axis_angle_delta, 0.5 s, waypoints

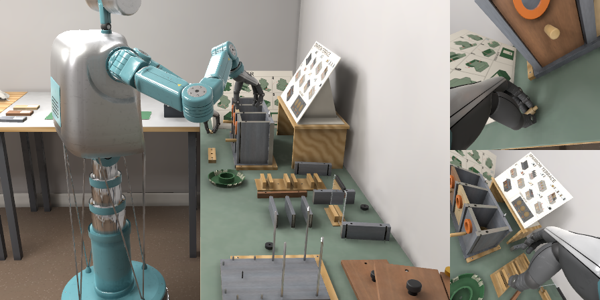R 460 -311 304, 0 0 -100, 100 0 0, 60, tips 15 9 124, 24 84 126, 7 84 125. L 591 239 15, 0 0 -100, -100 5 0, 13, tips 15 -31 125, 24 -59 126, 6 -59 125. Base. Camera -421 -1787 788, 44 82 -36, 88 -47 2

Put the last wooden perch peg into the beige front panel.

right position: 0.1 0.1 0.0; rotation: -0.98 0.15 0.15 0.3; gripper: 6.0; thumb: 0.0 0.0 0.0
left position: 0.0 0.1 -0.2; rotation: 0.70 -0.70 0.16 0.1; gripper: 0.0; thumb: 0.1 -1.4 -0.4; index: 0.0 0.6 -0.1; middle: 0.0 0.6 -0.2
base: 0.0 0.0 0.0
